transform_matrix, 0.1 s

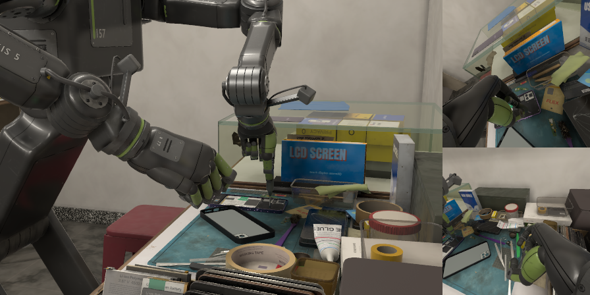R 370 -243 136, 0 65 -76, 100 0 0, 16, tips 17 25 107, 17 69 108, 6 44 74, -10 40 66, -21 39 59. L 407 59 85, 8 5 -100, 14 -99 -4, 1, tips 17 -34 124, 16 -56 126, 6 -45 62, -10 -44 55, -20 -38 54. Base. Camera 609 -901 349, -29 93 -21, 95 30 -1
right matrix: -0.001 1.000 0.003 0.370 0.764 -0.001 0.645 -0.243 0.645 0.003 -0.764 0.136; gripper: 0.016; thumb: 0.017 0.025 0.107; index: 0.017 0.069 0.108; middle: 0.006 0.044 0.074; ring: -0.010 0.040 0.066; little: -0.021 0.039 0.059
left matrix: 0.988 0.135 0.076 0.407 0.132 -0.990 0.048 0.059 0.081 -0.037 -0.996 0.085; gripper: 0.001; thumb: 0.017 -0.034 0.124; index: 0.016 -0.056 0.126; middle: 0.006 -0.045 0.062; ring: -0.010 -0.044 0.055; little: -0.020 -0.038 0.054
base: 0.000 0.000 0.000

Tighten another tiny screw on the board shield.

right matrix: 0.000 1.000 0.003 0.370 0.764 -0.002 0.645 -0.243 0.645 0.003 -0.764 0.135; middle: 0.006 0.044 0.073; little: -0.021 0.040 0.059
left matrix: 0.996 -0.039 0.082 0.407 -0.042 -0.999 0.035 0.059 0.080 -0.038 -0.996 0.082; gripper: 0.000; thumb: 0.018 -0.052 0.118; index: 0.020 -0.036 0.118; little: -0.020 -0.038 0.055
